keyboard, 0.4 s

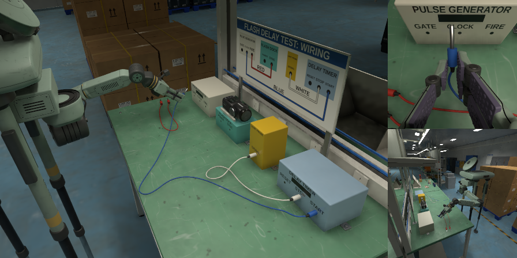R -117 633 1316, 69 66 29, 39 0 -92, 13. Base. Camera 720, -4 53 85, 100 7 0

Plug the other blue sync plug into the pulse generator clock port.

> d10 f9 s1 k6 j14 x13
